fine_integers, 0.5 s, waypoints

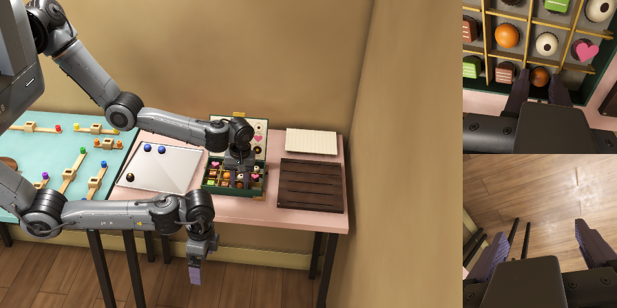R 575 -96 81, 0 0 -100, 0 -100 0, 94. L 592 291 36, 0 0 -100, 100 10 0, 30. Base. Camera 844 -916 1131, -18 76 -62, 97 23 0
57523,-9597,8145,-31410,1,5,9400,59180,29136,3648,21073,23275,35,2956,0,0,0

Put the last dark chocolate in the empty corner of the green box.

57525,-9600,8145,-31410,2,5,9400,57753,29063,6704,21071,23278,28,2956,9,8,0
